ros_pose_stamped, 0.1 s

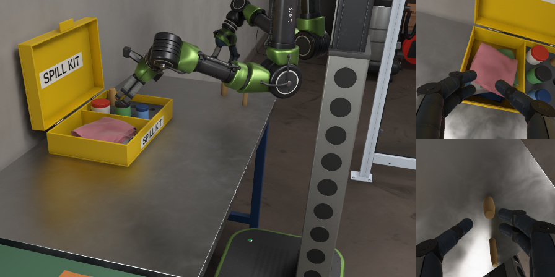R 342 -299 122, 0 0 -100, -64 -77 0, 36, tips 0 -27 146, 12 26 147, -12 26 146. L 485 326 201, 64 0 -77, 11 -99 10, 26, tips 0 22 145, 12 -21 147, -12 -21 146. Base. Camera -96 1570 713, 23 -87 -43, -96 -27 4
right_pose: {position: {x: 0.3417, y: -0.2990, z: 0.1223}, orientation: {x: -0.941, y: 0.337, z: -0.001, w: 0.000}}
right_gripper: {position: 0.0362}
right_thumb: {thumb_x: 0.0000, thumb_y: -0.0272, thumb_z: 0.1456}
right_index: {index_x: 0.0115, index_y: 0.0261, index_z: 0.1472}
right_middle: {middle_x: -0.0115, middle_y: 0.0260, middle_z: 0.1463}
left_pose: {position: {x: 0.4852, y: 0.3257, z: 0.2013}, orientation: {x: 0.937, y: 0.070, z: 0.342, w: 0.026}}
left_gripper: {position: 0.0263}
left_thumb: {thumb_x: 0.0000, thumb_y: 0.0223, thumb_z: 0.1454}
left_index: {index_x: 0.0115, index_y: -0.0210, index_z: 0.1466}
left_middle: {middle_x: -0.0115, middle_y: -0.0213, middle_z: 0.1463}
base: {forward: 0.0000, left: 0.0000, turn_left: 0.000}

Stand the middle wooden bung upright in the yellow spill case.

right_pose: {position: {x: 0.3372, y: -0.3026, z: 0.1145}, orientation: {x: -0.941, y: 0.338, z: 0.002, w: -0.003}}
right_gripper: {position: 0.0367}
right_thumb: {thumb_x: 0.0000, thumb_y: -0.0275, thumb_z: 0.1458}
right_index: {index_x: 0.0115, index_y: 0.0261, index_z: 0.1471}
right_middle: {middle_x: -0.0115, middle_y: 0.0261, middle_z: 0.1462}
left_pose: {position: {x: 0.4854, y: 0.3258, z: 0.2012}, orientation: {x: 0.937, y: 0.070, z: 0.341, w: 0.026}}
left_gripper: {position: 0.0268}
left_thumb: {thumb_x: 0.0000, thumb_y: 0.0228, thumb_z: 0.1454}
left_index: {index_x: 0.0115, index_y: -0.0214, index_z: 0.1468}
left_middle: {middle_x: -0.0115, middle_y: -0.0214, middle_z: 0.1462}
